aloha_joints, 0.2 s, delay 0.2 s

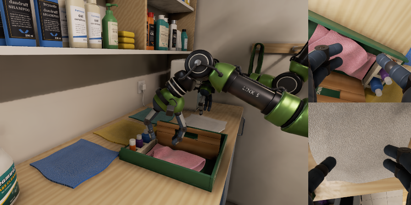R joints 15 14 89 42 -104 94, 549 -269 82, 0 1 -100, -14 -99 -1, 71, tips 0 -45 145, 12 44 147, -12 43 146. L joints -3 5 108 -16 -71 -157, 569 225 133, 9 0 -100, 94 34 9, 50, tips 0 34 145, 12 -33 146, -12 -33 146. Torso joints 757. Base. Camera 371 696 386, 43 -86 -27, -89 -45 2
[-0.052, 0.091, 1.889, -0.277, -1.241, -2.740, 0.40, 0.000, 0.034, 0.145, 0.012, -0.033, 0.146, -0.012, -0.033, 0.146, 0.257, 0.250, 1.553, 0.727, -1.819, 1.634, 0.56, 0.000, -0.045, 0.145, 0.012, 0.044, 0.147, -0.012, 0.043, 0.146, 0.757, 0.000, 0.000, 0.000]

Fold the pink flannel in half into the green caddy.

[-0.101, -0.056, 1.936, -0.291, -0.969, -2.745, 0.40, 0.000, 0.034, 0.145, 0.012, -0.033, 0.146, -0.012, -0.033, 0.146, 0.257, 0.249, 1.554, 0.727, -1.819, 1.634, 0.57, 0.000, -0.045, 0.145, 0.012, 0.044, 0.147, -0.012, 0.044, 0.147, 0.757, 0.000, 0.000, 0.000]
